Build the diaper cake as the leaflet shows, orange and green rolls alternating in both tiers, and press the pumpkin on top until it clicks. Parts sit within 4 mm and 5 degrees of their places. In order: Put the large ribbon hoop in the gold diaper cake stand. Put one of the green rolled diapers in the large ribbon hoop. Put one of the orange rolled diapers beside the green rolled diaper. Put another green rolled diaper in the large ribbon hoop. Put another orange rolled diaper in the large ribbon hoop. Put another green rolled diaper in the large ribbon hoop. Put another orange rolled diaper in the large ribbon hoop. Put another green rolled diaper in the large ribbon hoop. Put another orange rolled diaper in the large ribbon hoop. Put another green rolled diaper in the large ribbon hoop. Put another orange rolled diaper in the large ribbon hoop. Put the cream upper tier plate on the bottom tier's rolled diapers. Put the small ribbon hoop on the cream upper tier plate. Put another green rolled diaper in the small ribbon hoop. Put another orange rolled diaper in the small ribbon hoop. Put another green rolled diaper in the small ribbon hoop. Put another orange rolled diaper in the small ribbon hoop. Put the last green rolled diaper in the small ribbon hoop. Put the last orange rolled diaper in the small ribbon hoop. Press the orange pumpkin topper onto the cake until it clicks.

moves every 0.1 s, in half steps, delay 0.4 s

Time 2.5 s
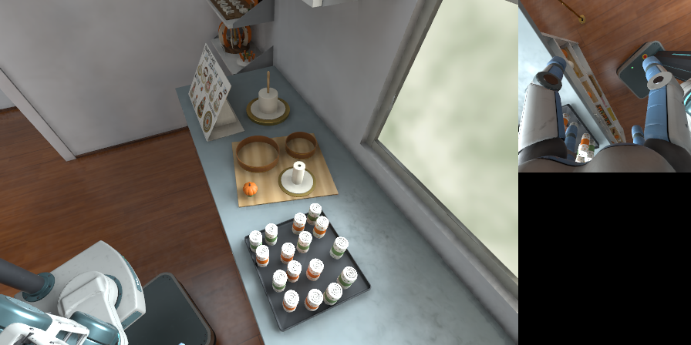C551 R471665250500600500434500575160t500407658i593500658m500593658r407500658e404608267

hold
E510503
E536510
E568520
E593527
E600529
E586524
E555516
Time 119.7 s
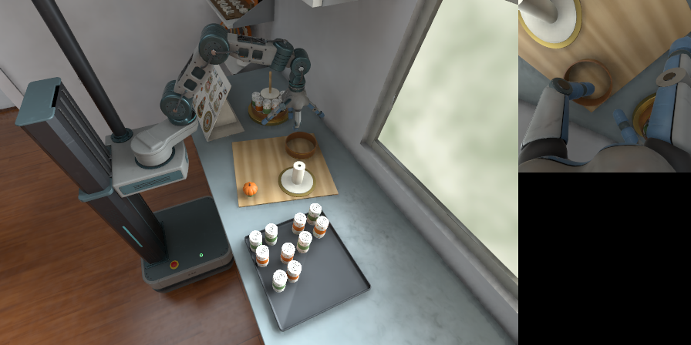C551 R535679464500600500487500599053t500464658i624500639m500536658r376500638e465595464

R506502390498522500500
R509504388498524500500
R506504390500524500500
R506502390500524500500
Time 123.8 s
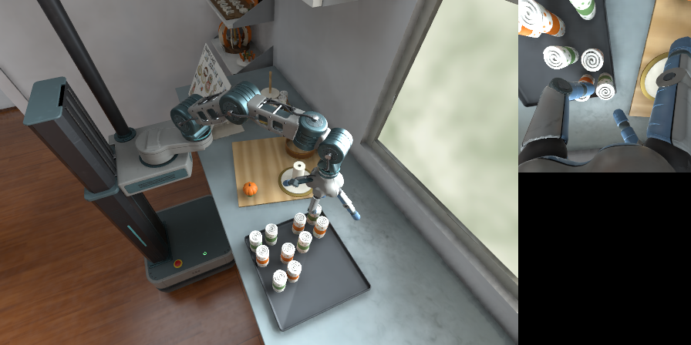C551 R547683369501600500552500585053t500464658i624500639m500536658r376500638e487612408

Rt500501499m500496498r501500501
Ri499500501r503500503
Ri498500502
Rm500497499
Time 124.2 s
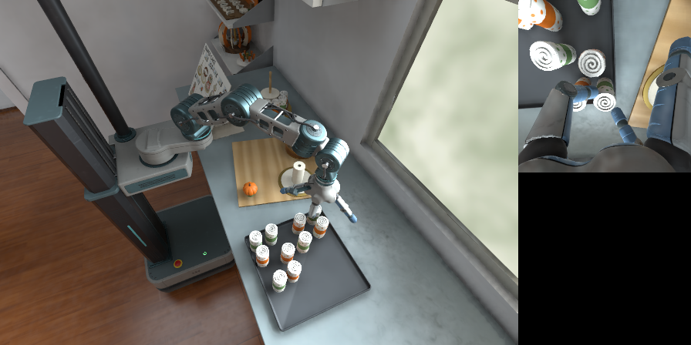C551 R546691369500600500547500588039t500473658i624500639m500530658r376500638e487614408

R500492500
R500478500
R500452500
R500422502
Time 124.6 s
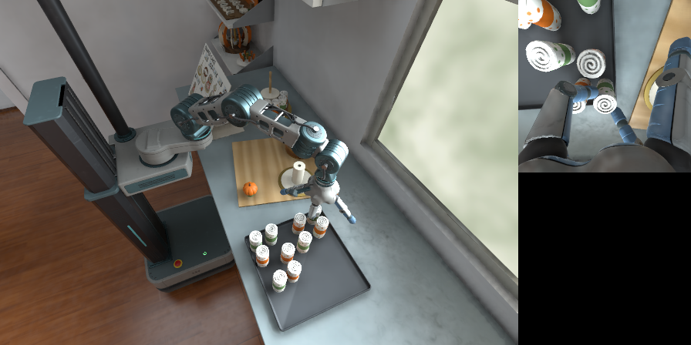C551 R546692369500600500547500588038t500472657i622500640m500529657r378500640e487614408

R500400502
R498392502
R498404512500496500500
R497428532500490500500e485462508
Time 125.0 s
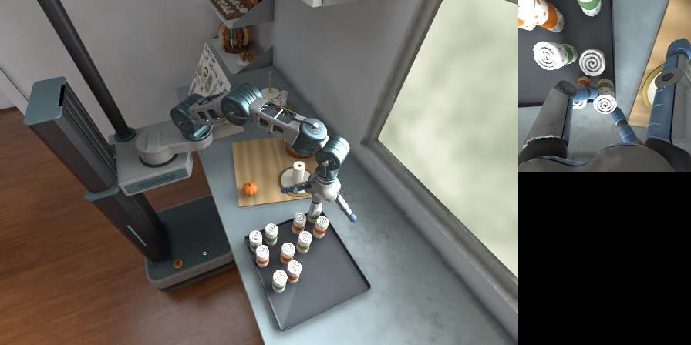C551 R546687369500600500547500588039t500472657i622500640m500530658r379500641e487612408

R494456562500482500500e477452531
R488478589500474500500
R487492609502470502500
R488496616500468502500
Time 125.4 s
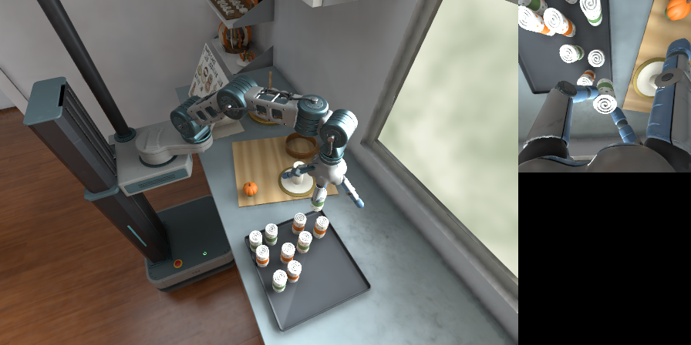C551 R546666370500600500546500589039t500472657i622500640m500530658r379500641e485606408

R489496612500468500500
R487494611500468500500
R486494613502468502500
R486496613502466502500
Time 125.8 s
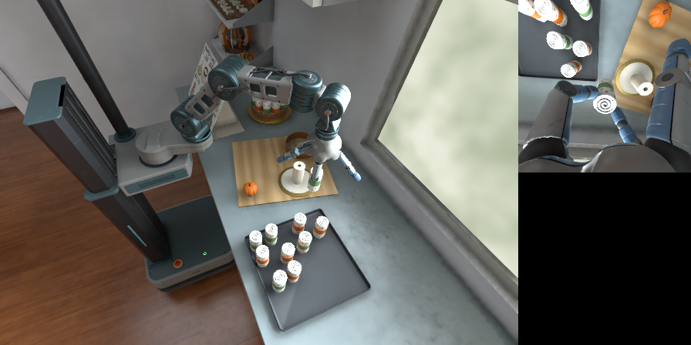C551 R544660387500600500530500595039t500472657i622500640m500530658r379500641e479596419

R488496614500466500500
R486494613500468500500
R486494613500468500500
R489496612500468502500e481496556
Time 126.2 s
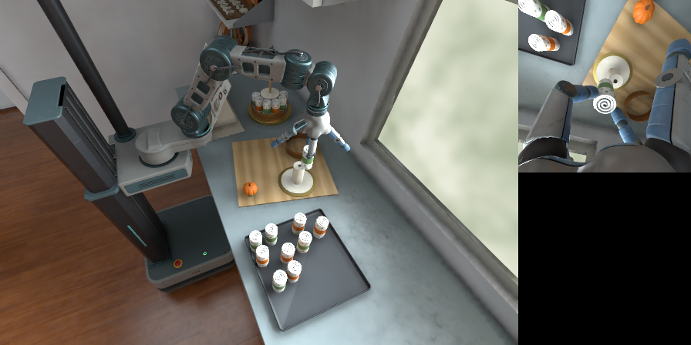C551 R541659414500600500504500600039t500472657i622500640m500530658r379500641e471589436

R489496612500468502500e486498552
R488496614502468500500e484498548
R487496611502468500500
R487494611500468500500
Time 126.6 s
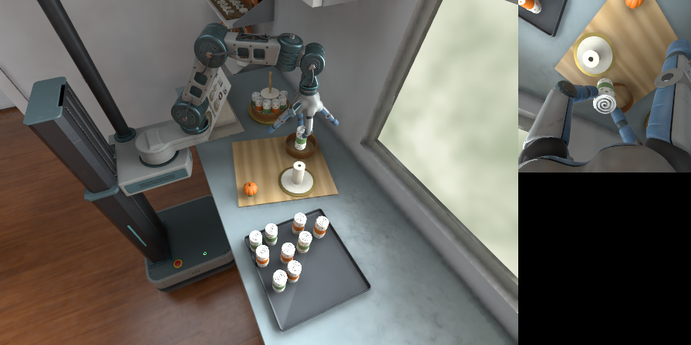C551 R538658438501600500480501598039t500472657i622500640m500530658r379500641e466587448

R488494614500468500500
R486496613502468500500
R487496611502468500500
R487496611500468500500
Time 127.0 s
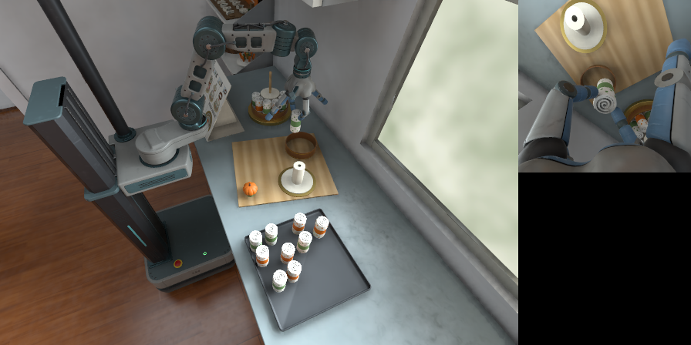C551 R535657462500600500457500590039t500472657i622500640m500530658r379500641e463587459

R488496614500468500500
R489496612500468500500
R489496612502466500500
R487496611502466500500
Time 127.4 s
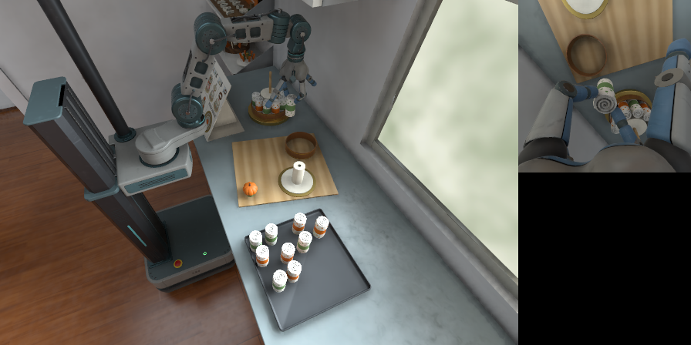C551 R532656483500600500440500580039t500472657i622500640m500530658r379500641e462588465

R487500611500468500500
R489506612500468500500
R489512610502468500500
R490518604502470498500
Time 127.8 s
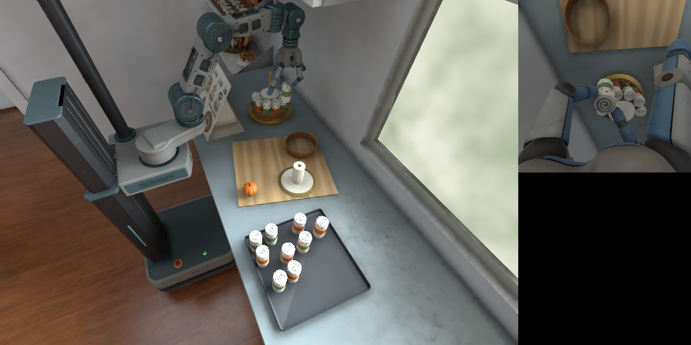C551 R529655507500600500422500563039t500472657i622500640m500530658r379500641e464591476

R491522584502476498500
R493518560502484500500
R497510532500492500500
R500504512
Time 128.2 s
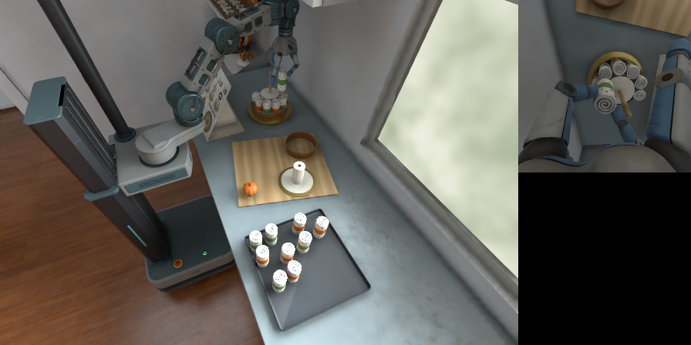C551 R526656530499600499409500542039t500472657i622500640m500530658r379500641e469601488

hold
R500498500502500500500
hold
hold
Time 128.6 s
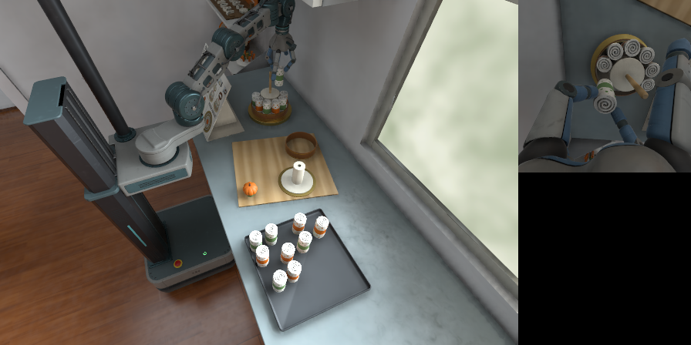C551 R524660544500600500405500530039t500472657i622500640m500530658r379500641e472611497

hold
hold
R510498502
R515502504
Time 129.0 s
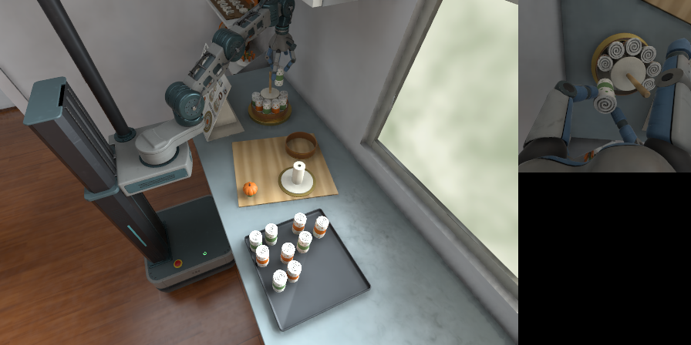C551 R524660544500600500405500530039t500472657i622500640m500530658r379500641e472612498

R514524502
R504544501
R499554496e472460498
R499562494500500498500e468474509
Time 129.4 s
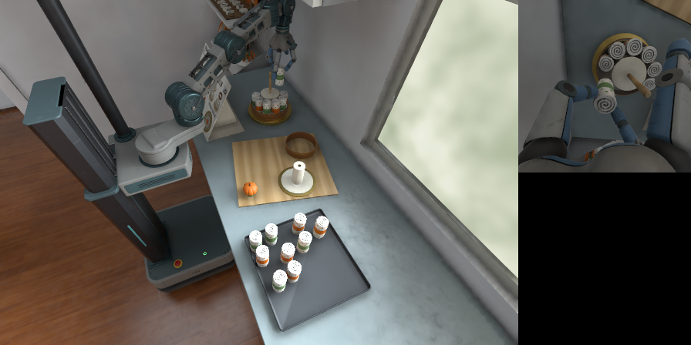C551 R526660544500600500405500530039t500472657i622500640m500530658r379500641e473614498

R499566492e474486508
R498562490e484490501
R501556492e493498503
R502552498e500500502
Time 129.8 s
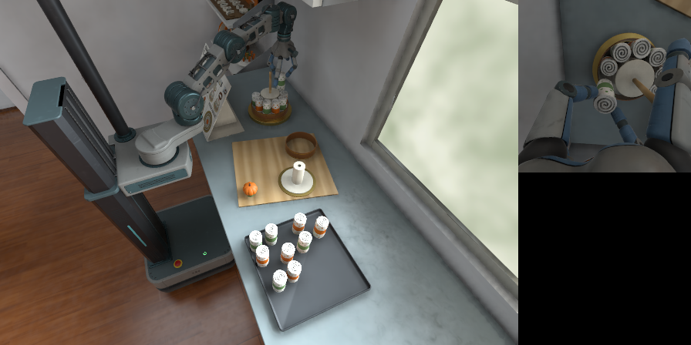C551 R527669544500600500405500530039t500472657i622500640m500530658r379500641e472614499

R500540502e502502502
R500526500i499500501m500498499e502502500
R500514498t500501500m500499500e502500500
Rt500499500i501500500m500501500
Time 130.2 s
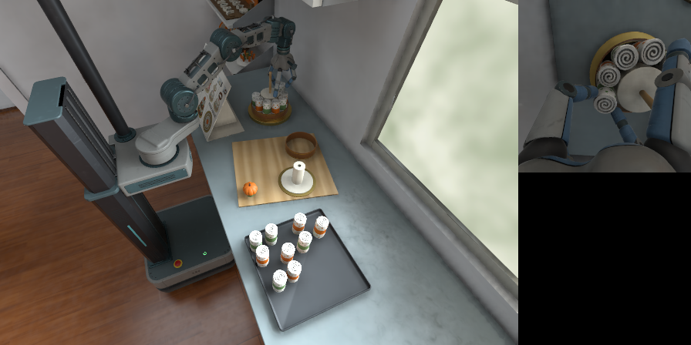C551 R527684543500600500405500530039t500472657i622500640m500530658r379500641e469612500

Rt500497500m500503500
Rt500496500m500503500
hold
Rr499500499
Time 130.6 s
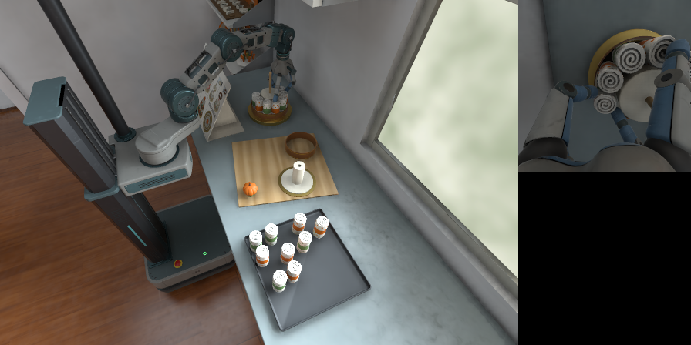C551 R527687543500600500405500530039t500472658i621500641m500530658r379500641e469613500

Ri501500499r498500498
Ri502500498m500499500
Rr498500498
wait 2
R500486500r499500499
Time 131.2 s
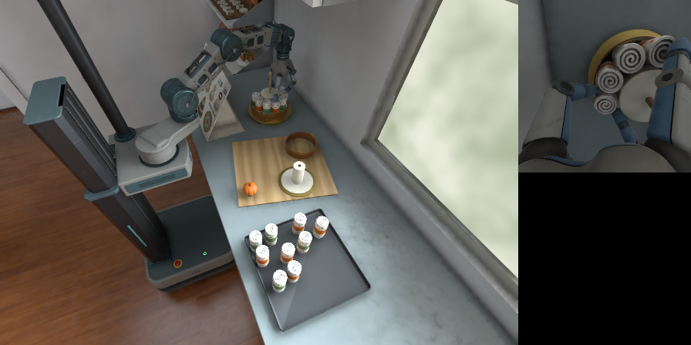C551 R527687543500600500405500530046t500468658i623500639m500533658r378500640e469613500

R500466498t500496500m500504500
R500436490500504500500
R499414480500508500500
R500404462500512500500
R500406449500518502500
R501420441500520502500
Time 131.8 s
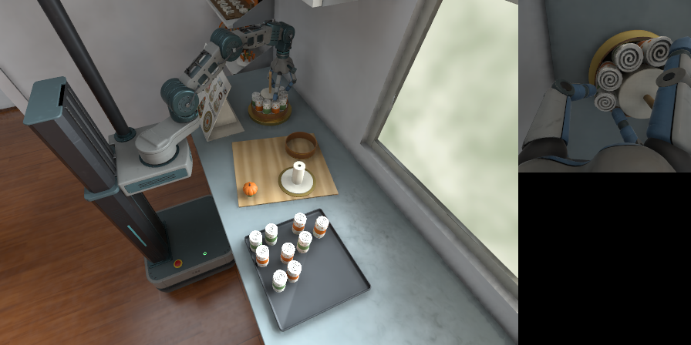C551 R527684542500600500405500530047t500467658i624500639m500533658r376500639e469612499

R502440438500522502500
R502470425498526502500
R502496409500532500500
R502512399500536500500
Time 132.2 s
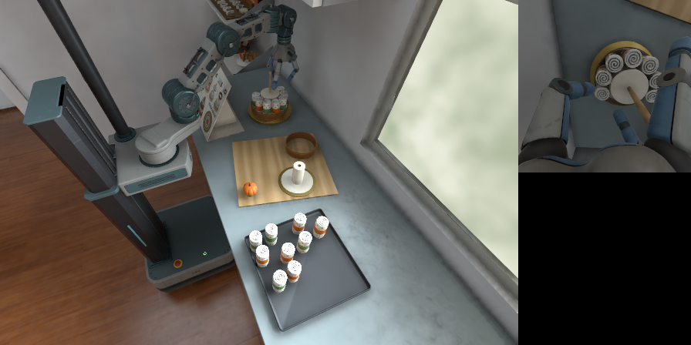C551 R527663534501600500408500540053t500464658i624500638m500536658r376500638e467603492

R500514397500538500500
R502514397498538502500
R502516395498538502500
R503516393500538500500
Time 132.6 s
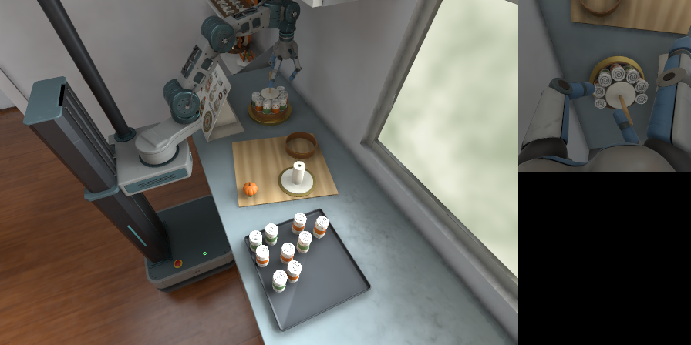C551 R528658520501600500417500555053t500464658i624500638m500536658r376500638e464596485

R500514395500538500500
R500514395498538500500
R502516395498538500500
R502516395500538500500
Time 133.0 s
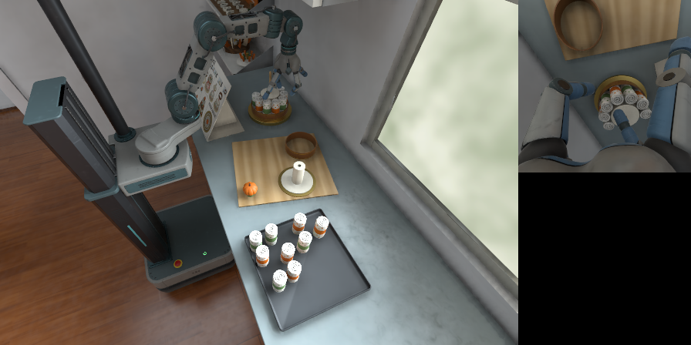C551 R528661498500600500435500576053t500464658i624500638m500536658r376500638e460590475

R502514395500538500500
R502514395500536502500
R502514395498536502500
R502516395498538500500
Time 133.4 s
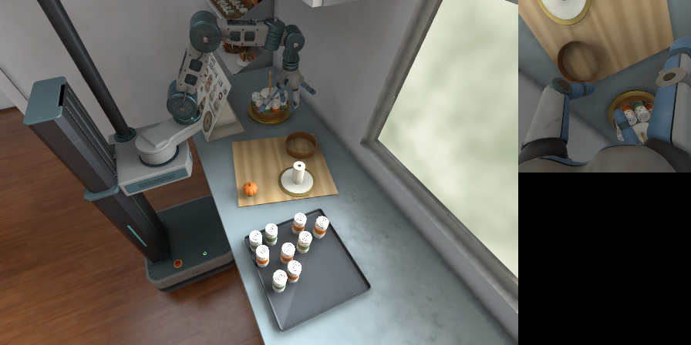C551 R529664476501600500459500591053t500464658i624500638m500536658r376500638e458587466

R502516395500538500500
R502514395500538500500
R502516395500538500500
R502516397500538500500
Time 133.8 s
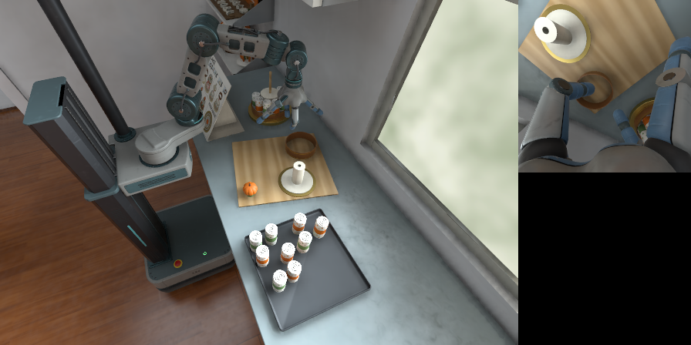C551 R529668453500600500486500599053t500464658i624500638m500536658r376500638e459586458

R500516395498538500500
R502514395498538500500
R502516395500538500500
R502516395500536500500e522522447
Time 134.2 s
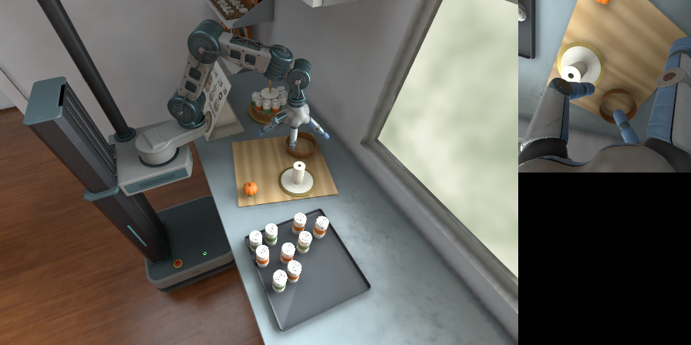C551 R530671428500600500517500598053t500464658i624500638m500536658r376500638e464588445

R500516395500536500500
R502514397498538500500
R502514395498538498500
R502516395500538498500
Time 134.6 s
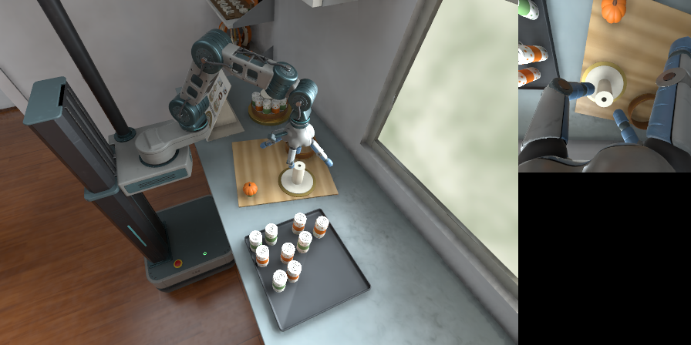C551 R531674409500600500541500591053t500464658i624500638m500536658r376500638e467589437

R502516397500538500500
R502516399498536500500
R502514409498532500500
R501510431500524498500
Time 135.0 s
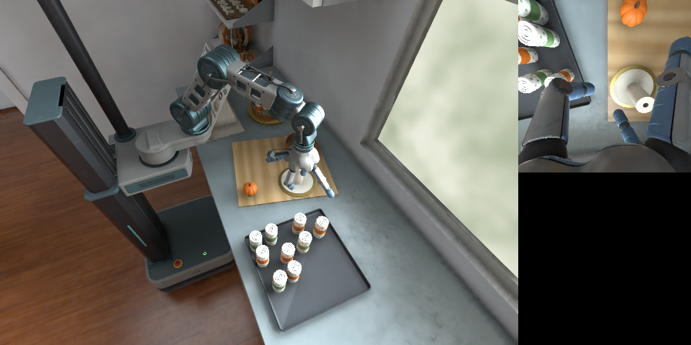C551 R532677386500600500564500577053t500464658i624500638m500536658r376500638e473595424

R501506456500516498500
R501502480
hold
hold
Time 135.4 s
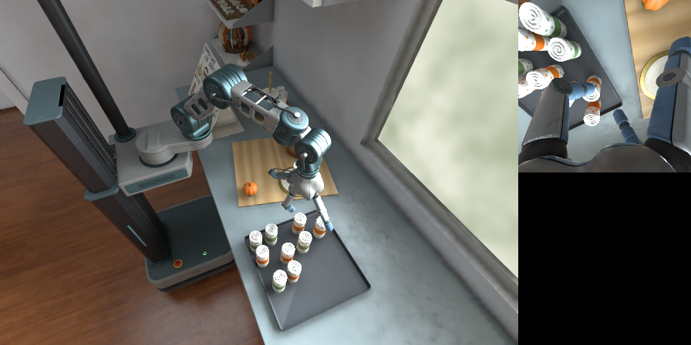C551 R532681363499600500583500555053t500464658i624500638m500536658r376500638e478602407

hold
hold
R498510500
R498520500
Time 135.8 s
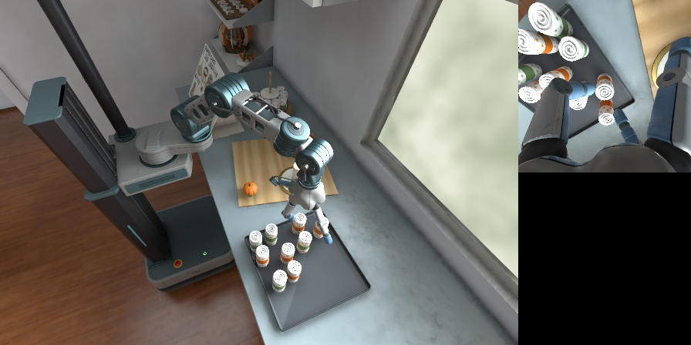C551 R532681360500600500586500551053t500464658i624500638m500536658r376500638e478603405

R500536502
R502546502t500506500m500493500
R500540502t500502499m500497499
R500526500t500502499i499500501m500496499r501500501
R500512500t500505500i500500499m500494500r500500499
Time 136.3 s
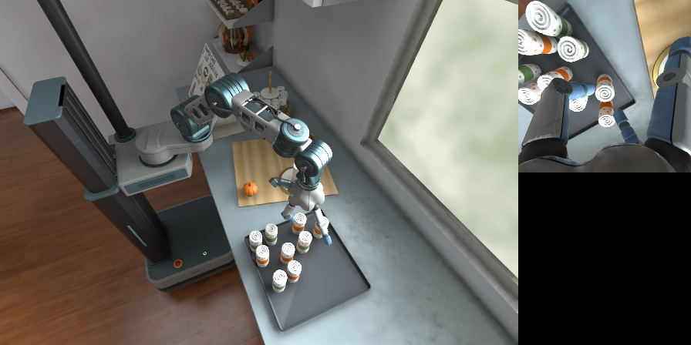C551 R532684359500600500586500551053t500464658i624500638m500536658r376500638e478603405

Rt500504500m500496500
Rt500504500i501500499m500496500r499500499
Rt500501500
Ri500500501r501500501
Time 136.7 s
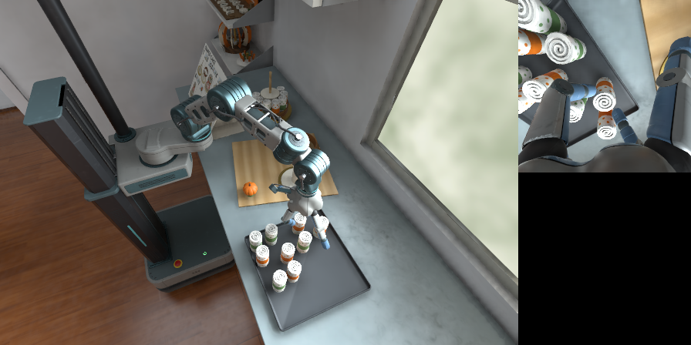C551 R532691360500600500586500551046t500467657i624500639m500532657r376500638e479605404

R500492500t500501500i496500504m500497499r504500504
R500478500t500502499i495500504r505500504
R500454500i497500502r504500504
R500424500i498500501
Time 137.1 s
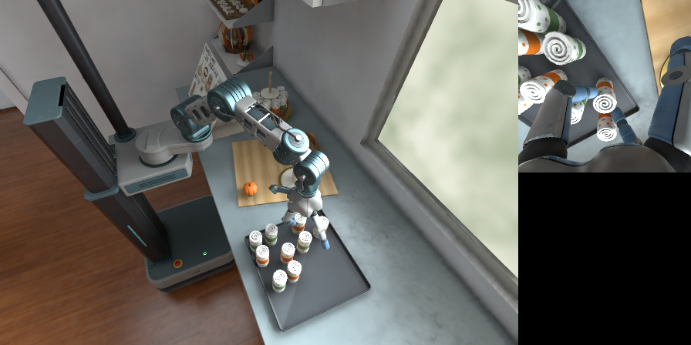C551 R532692360500600500586500551039t500471657i624500638m500529658r376500638e479606404

R500404500i498500501r502500501e489482508
R498394500r500500499
R498404512i499500501r501500500
R499424530500502500500
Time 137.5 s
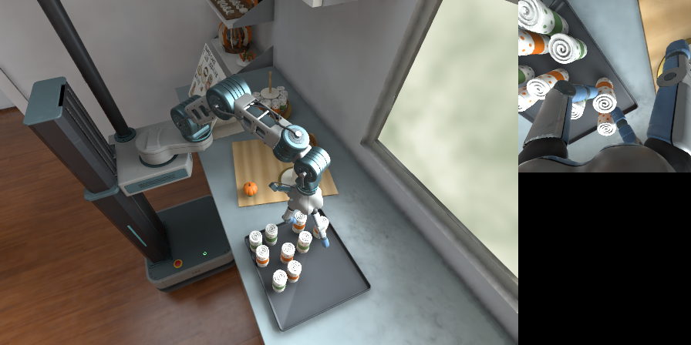C551 R532687360500600500586500551039t500471657i620500642m500528658r380500642e479604405

R499452559
R498476589500502502500
R498488605500504502500
R499492611
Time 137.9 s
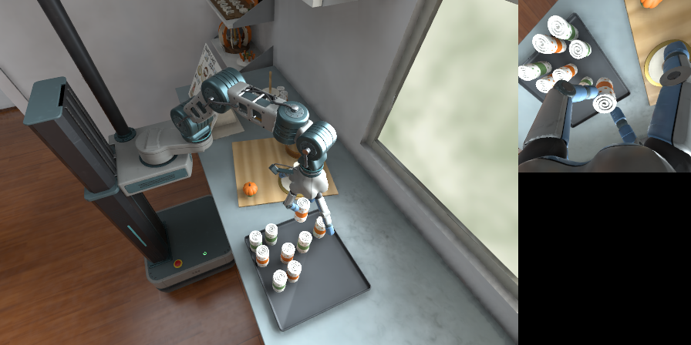C551 R532665361501600500586500551039t500471657i618500643m500528658r382500642e475598408

R497494611502504500500
R497494611502504500500
R497494611
R498494613500504502500
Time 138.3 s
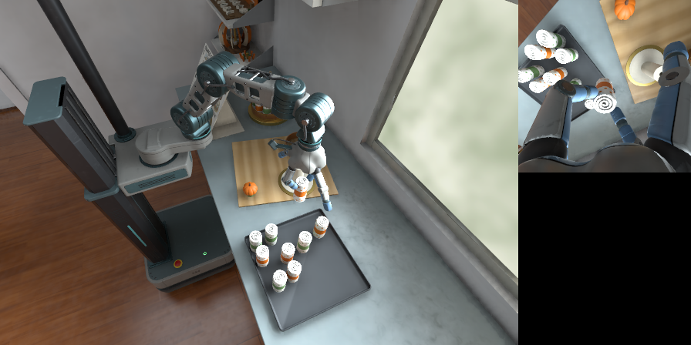C551 R532659380500600499587500549039t500471657i618500643m500528658r382500643e471592423

R496494613
R499492611502502500500
R499492609502504500500
R497494611e481498556
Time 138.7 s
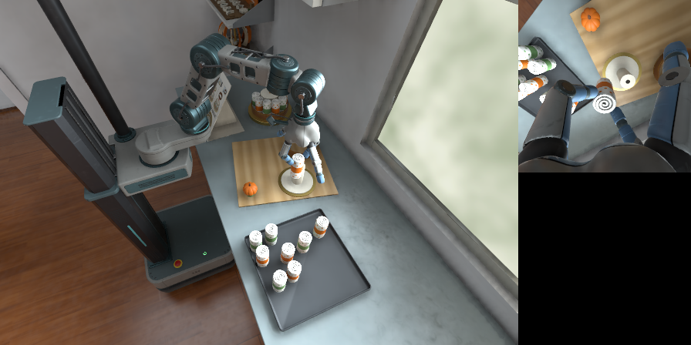C551 R531658403501600499588500547039t500471657i618500643m500528658r382500643e465588437

R496494613500502500500
R497494613500502500500
R499494609502504500500
R499494609
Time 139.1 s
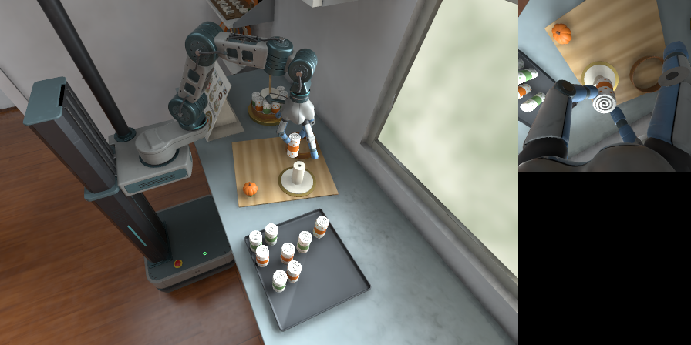C551 R530657424500600500590500544039t500471657i618500643m500528658r382500643e461586446

R497492611500502500500
R495492613500502500500
R495494611502504500500
R495496609
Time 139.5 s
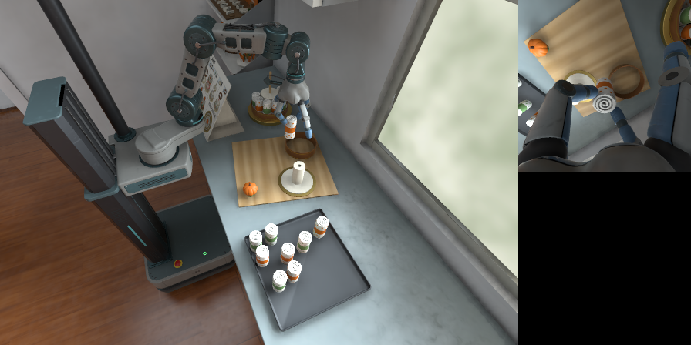C551 R529656448500600500591500542039t500471657i618500643m500528658r382500643e458586457

R495494611500502500500
R493494612500504500500
R493494610
R493494608502502500500
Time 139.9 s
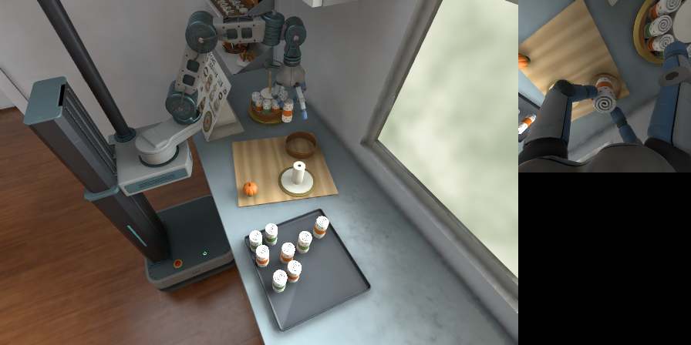C551 R528654474500600500592500539039t500471657i618500643m500528658r382500643e456587468

R493494610502502500500e510528552
R493494610500504498500e513532557
R490496600e518522539
R494496574500502500500e527508508
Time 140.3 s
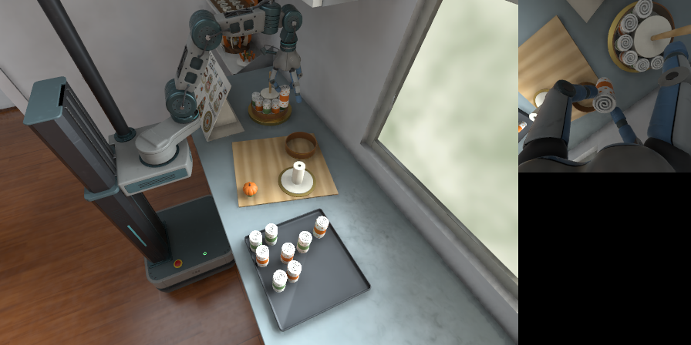C551 R526653495500600499593500537039t500471657i618500643m500528658r382500643e457589475

R497496556502502500500e536504489
R496498552e533510493
R488506563500502498500e519524519
R479514582e509538548
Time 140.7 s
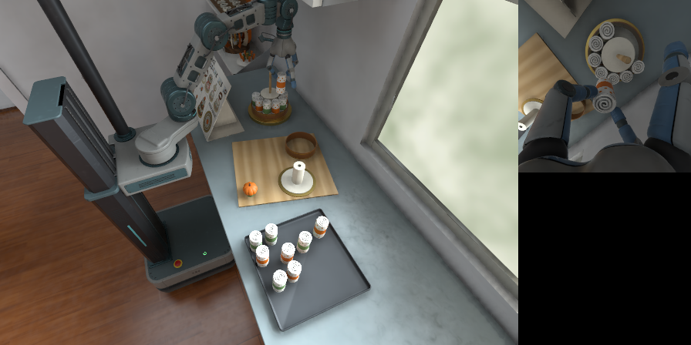C551 R524652518500600500593500535039t500471657i618500643m500528658r382500643e460595486

R473528595502502500500e502544563
R472542591502502500500e497542560
R480554564e498528540
R488562537e490508523
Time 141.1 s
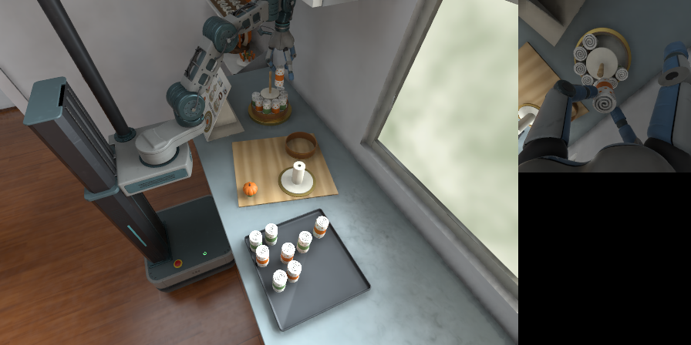C551 R523651531500600500594500534039t500471657i618500643m500528658r382500643e467598487

R496564514
R499552504
R500534498
R500516498
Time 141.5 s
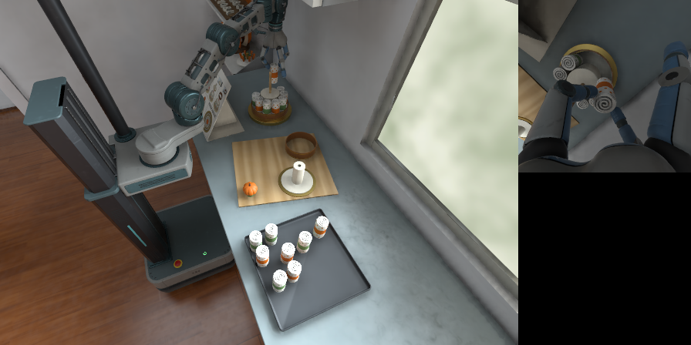C551 R517660549500600500595500532039t500471657i618500643m500528658r382500643e467607498

R500504500500502500500
hold
R500500500500500500500
hold
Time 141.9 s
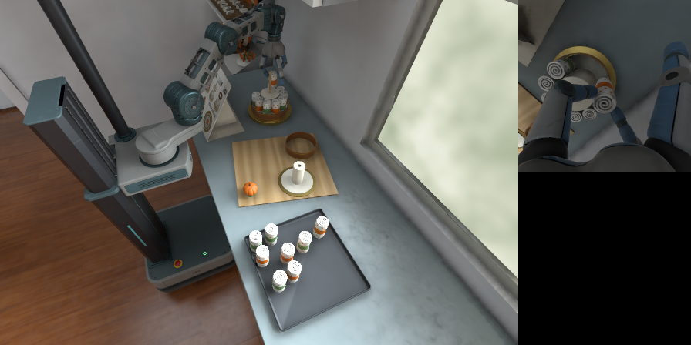C551 R517671550500600500595500533039t500471657i618500643m500528658r382500643e465606499

hold
hold
R503508496
R503520492500500498500
